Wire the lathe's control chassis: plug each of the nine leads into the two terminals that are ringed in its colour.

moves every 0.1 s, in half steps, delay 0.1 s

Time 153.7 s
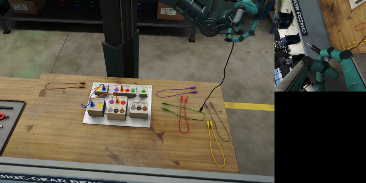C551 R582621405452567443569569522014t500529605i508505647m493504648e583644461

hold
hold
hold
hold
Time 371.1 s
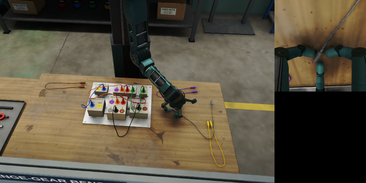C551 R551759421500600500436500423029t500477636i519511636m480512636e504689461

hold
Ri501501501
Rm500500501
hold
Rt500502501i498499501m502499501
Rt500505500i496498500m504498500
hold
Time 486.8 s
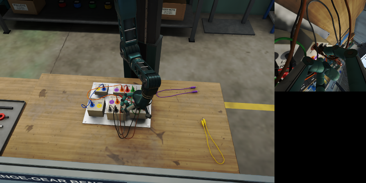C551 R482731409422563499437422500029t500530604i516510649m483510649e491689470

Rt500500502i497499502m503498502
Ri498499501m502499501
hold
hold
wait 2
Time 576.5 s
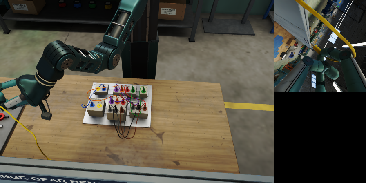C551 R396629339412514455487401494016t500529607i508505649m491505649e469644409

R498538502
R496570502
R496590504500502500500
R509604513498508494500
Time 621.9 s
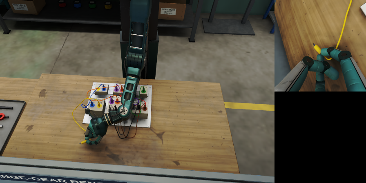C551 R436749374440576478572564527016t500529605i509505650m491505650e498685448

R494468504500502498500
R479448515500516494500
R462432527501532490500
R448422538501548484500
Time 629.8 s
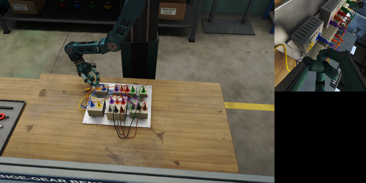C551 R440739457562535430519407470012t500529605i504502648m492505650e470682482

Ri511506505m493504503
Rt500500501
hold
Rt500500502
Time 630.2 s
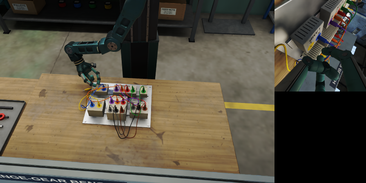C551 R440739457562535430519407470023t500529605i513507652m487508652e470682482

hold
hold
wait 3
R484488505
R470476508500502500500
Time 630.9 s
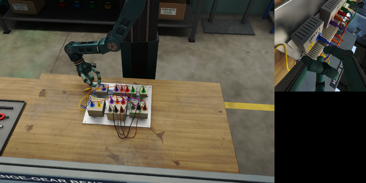C551 R440739457562535430519407470026t500530607i515509653m485508653e470682482

R471466510504510504500
R482462507509524507500
R494468504515544511500
R500478504519560511500
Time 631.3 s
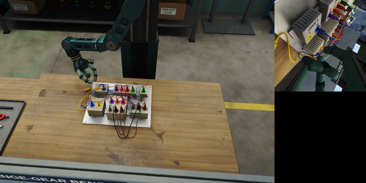C551 R434733459555539427519408465026t500529607i515509653m485508653e470682483

R500488504521572507500
R498492502520578503500
R494494502516580497500
R492496503512580493500
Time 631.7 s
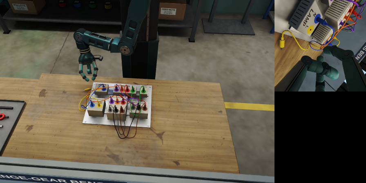C551 R433730459513554417502416446026t500529607i515509653m485509653e489688480

R494498500509578489500
R494498498507580487500
R492498499505580486500
R490500499501580486500
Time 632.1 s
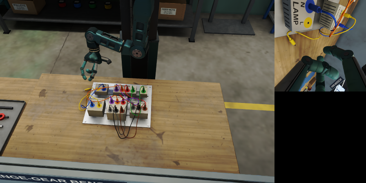C551 R430729460470561426465421449026t500529607i515509653m485509653e504690476

R488500499499580486500
R484500499497580486500
R482502499495580486500
R482502497493580488500
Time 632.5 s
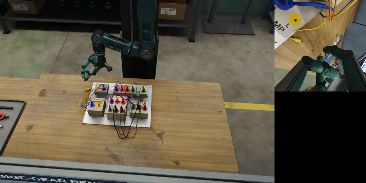C551 R427729460441566453436427478026t500529607i515509653m485509653e514689475

R484502497491582491500
R486502497491582493500
R488504497490582495500
R492504499488582497500
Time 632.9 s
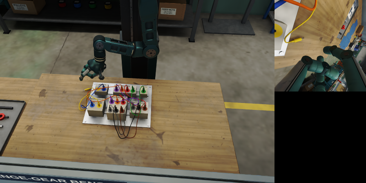C551 R423730460428569489431432522026t500529607i515509653m485509653e517689477

R498506500486580497500
R502506500484580497500
R502508500482580497500
R502508500480580497500
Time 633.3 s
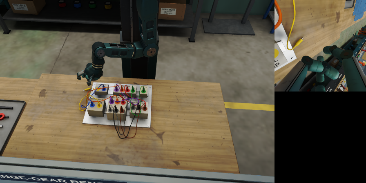C551 R422731461434571523455437563026t500529607i515509653m485509653e515689479

R500508500476578500500
R500508502474578500500
R498508502472576498500
R496508502468576498500
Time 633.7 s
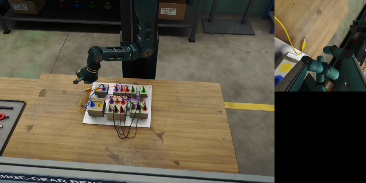C551 R423733462454578544498450587026t500530607i515509653m485509653e509690477

R494508502466574498500
R494508502464574498500
R494510502462572499500
R494510502460570499500
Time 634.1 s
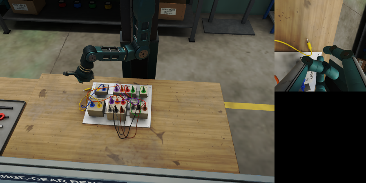C551 R423735462480589541545471585026t500529607i515509653m485509653e503690475

R496512504458568499500
R496514506456566499500
R498520506458560499500
R500528504462550499500
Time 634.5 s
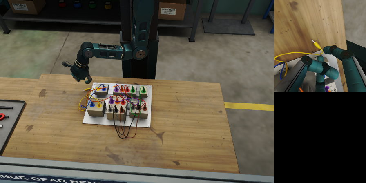C551 R422738462497598518581492558026t500529607i515509653m485509653e502690475

R500538502478530500500
R500540500492510501500
R500528500
hold
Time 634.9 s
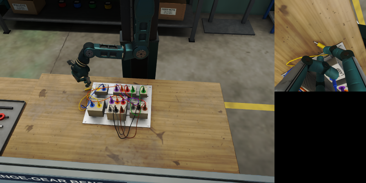C551 R422745462500600500593500537026t500529607i515509653m485509653e504690476

hold
hold
hold
R502512498500502500500
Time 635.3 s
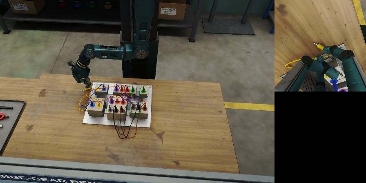C551 R422746462500600500593500537026t500529607i515509653m485509653e504690476

R504526498500504498500
R504532498500504498500
R502530500500504500500
R500524500
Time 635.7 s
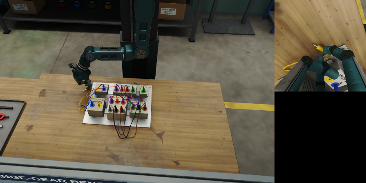C551 R422750462501600500593499536026t500529607i515509653m485509653e504690476

R498520498
R498514498
R498508500
R498504500
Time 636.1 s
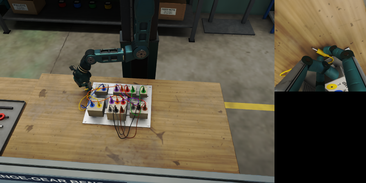C551 R422755462500600500594500534026t500529607i515509653m485509653e504690476

hold
Ri502501500m499501500
Rm498501500
Ri492495499m508495499
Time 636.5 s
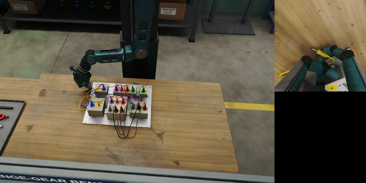C551 R422755462500600500594500535026t500530607i515509652m485509652e503690476

Ri482490489m518490489
Ri484490490m517490490
Ri487493491m513493491
Ri488494492m512494492
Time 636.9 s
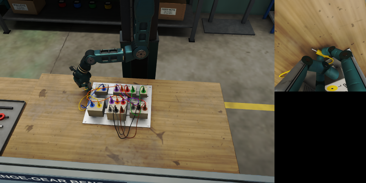C551 R422755462500600500594500535020t500529607i511506651m489506651e503690476

hold
Rt500500499m512494493
hold
hold
hold
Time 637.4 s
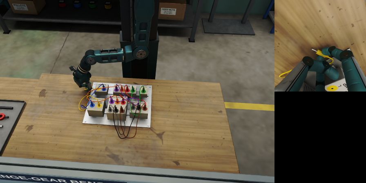C551 R422755462500600500594500535020t500529606i511507650m489506650e503690476

R500488500
R500476500
R500468500
R502466500
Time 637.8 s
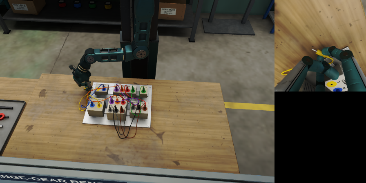C551 R422752462500600500594500534020t500529606i511507650m489506650e504690476

R502478500
hold
R500500500
hold
R498500500
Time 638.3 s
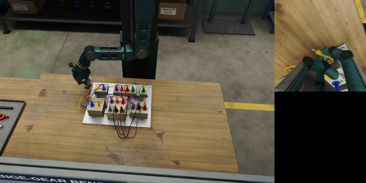C551 R422748462500600500594500534020t500529606i511507650m489506650e504690476

R490498495500498500500
R477498488500494500500
R460498479500484502500
R448500470498476504500
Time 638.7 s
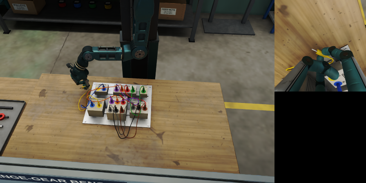C551 R419748460500600500593500537020t500529606i511507650m489506650e502690475

R437504464496468506500
R435510464494466506500
R440516468495470508500
R448522471495478508500
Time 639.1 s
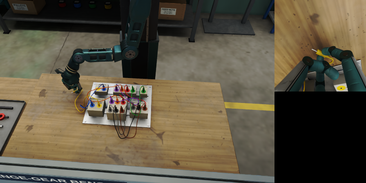C551 R406750453497600497582504557020t500529606i511507650m489506650e489688474

R467526482496486506500
R487524493
R498516500
hold
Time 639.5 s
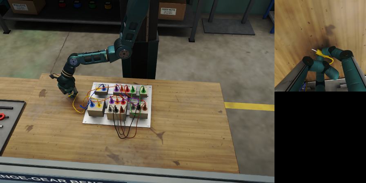C551 R400755449494600495577508564020t500529606i511507650m489506650e482687473

hold
hold
Rt500500501i508505500m492505500
Ri509505499m491505499
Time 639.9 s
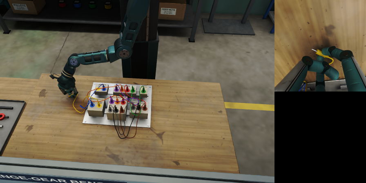C551 R400755449493600495577508564020t500529606i512507650m489506650e482687473

Ri509505498m491505498
Rt500500498i504502500m496502500
Ri499499502m501499502
Ri496498503m503498503
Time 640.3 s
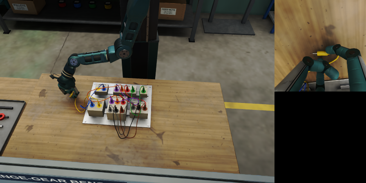C551 R400755449493600495577508564033t500529605i520512649m481511649e482687473

hold
Rt500500501
hold
Rt500500501m501499500
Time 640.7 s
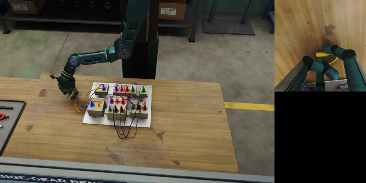C551 R400755449493600495577508564028t500529605i516510652m484509652e482687473

Rt500500501
hold
R500496500
R500484500
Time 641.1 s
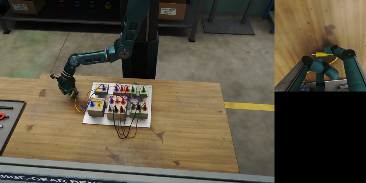C551 R400755449493600495577508564028t500530606i516509652m484509652e482687473

R502464500
R502436502496496500500
R506420506488492503500
R517438519473486512500
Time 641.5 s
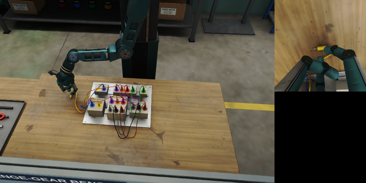C551 R400745449493599492575510565027t500529606i516509652m485509652e483687473

R530468532459482523500i499500501m500500501
R537492538454486537500
R534504534457496549500
R526524524467506548500
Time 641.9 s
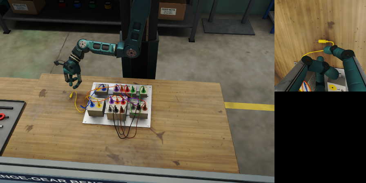C551 R406739455476590464563542565027t500530606i516509653m484509653e494689477

R515538513479512538500
R502542504489510521500
R494538496
R492522497
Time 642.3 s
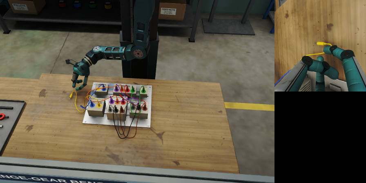C551 R408745457454576455554564554027t500529606i516509653m484509653e504690476

R498508498
hold
hold
hold
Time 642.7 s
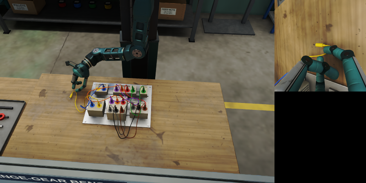C551 R407747456454577455554564554027t500530606i515509653m484509653e502690477

hold
hold
hold
hold
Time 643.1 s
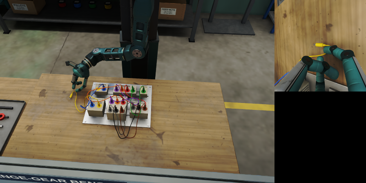C551 R407747456454577455555564554027t500529606i515509653m484509653e502690477

hold
hold
R500498500e506516498
Re510528497
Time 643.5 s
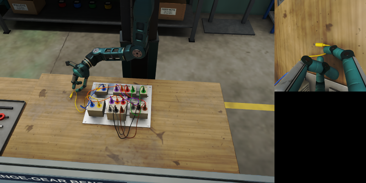C551 R407747456454577455555564554027t500530606i515509653m484509653e502690477

R502500500e512534497
Re508530497
R500500500e506526498
Re502516500
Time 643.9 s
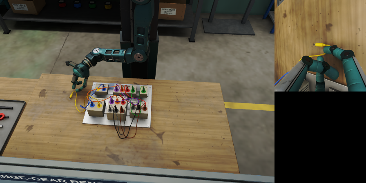C551 R407747456454577455555564554027t500530606i515509653m484509653e505696476

hold
hold
hold
hold
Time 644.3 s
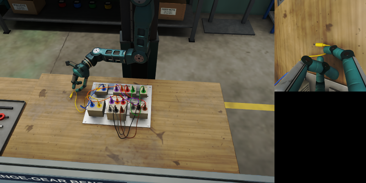C551 R407747456455577455555564554027t500529606i515509653m484509653e505698476

hold
R496500502502488500500
R492500505504476500500
R485502509504458498500
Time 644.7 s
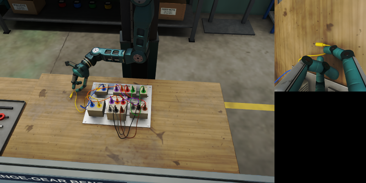C551 R407747457457577453551564558027t500530606i515509653m484509653e504698476

R483502509502442498500
R481500511500440500500
R485500511498448500500
R491498509496462498500
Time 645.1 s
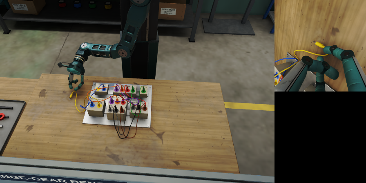C551 R404748458477578441526563573027t500529606i515509653m484509653e484695483

R494498504496478498500
R498500500498490500500
R500500500
hold
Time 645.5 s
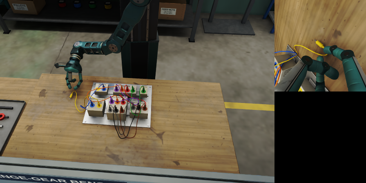C551 R403747459486576437515565575027t500530606i515509653m484509653e472690488

hold
hold
hold
hold
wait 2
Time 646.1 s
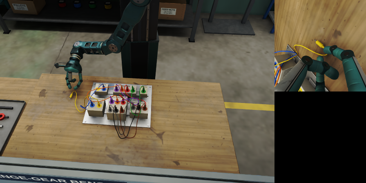C551 R403747459486576437516564575027t500530606i515509653m484509653e471690488

hold
hold
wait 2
R497510490
R495520480
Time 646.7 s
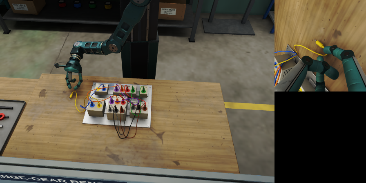C551 R403747459486576437516564575027t500530606i515509653m484509653e472690488

R492524476
R493524480502500498500
R495522484
R497520490
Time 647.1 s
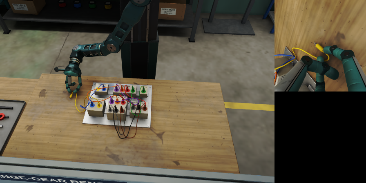C551 R402752455487577437516564575027t500530606i515509653m484509653e468689487

R500516496
R500510498
Ri502501500
Ri503502501m497502501
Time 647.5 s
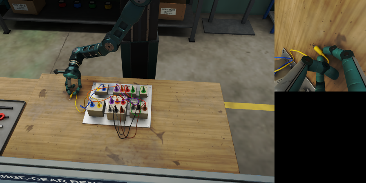C551 R401754454487577437516564575025t500530606i514508652m486508652e466687487

Ri505503501m496503501
Ri506504502m494504502
R502508500500500500500i494497500m506497500
Ri488493493m512493493
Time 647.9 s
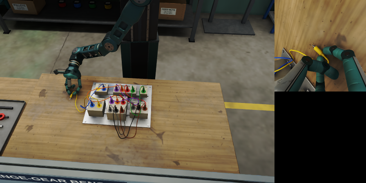C551 R401755453487577437516564575025t500529606i514508651m486508651e466687487

hold
Ri494498496m506498496
Ri496499498m504499498
Ri496499498m504499498
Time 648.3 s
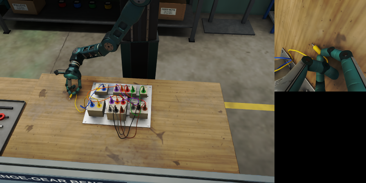C551 R401755454487577437516564575016t500530606i509505648m491505649e465687487

Rt500499497i496499498m504499498
hold
hold
hold
R500504498t500501502m506497497
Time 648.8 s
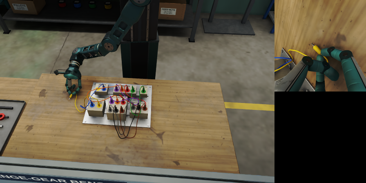C551 R402755454487577437516564575016t500529603i509505649m491505649e465687487

R500506498m507496496
R500508498t500501502
R500504498
R500492498t500500501
